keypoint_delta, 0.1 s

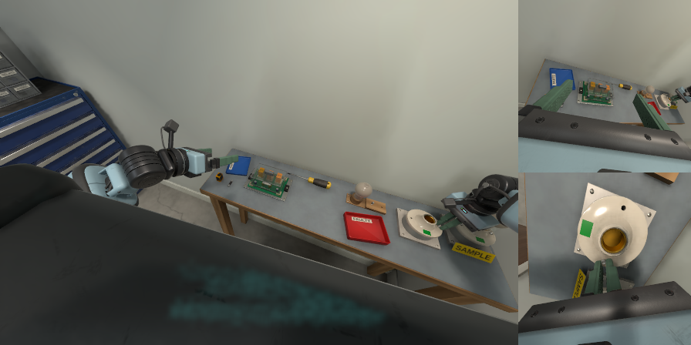R 644 576 260, 0 100 -1, -16 1 99, 8. L -118 360 385, 61 44 66, 79 -27 -55, 110. Base. Camera 640, 0 75 66, 100 0 0

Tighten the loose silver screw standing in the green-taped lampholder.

R499500498489500508511500492 L500500500 B500500500
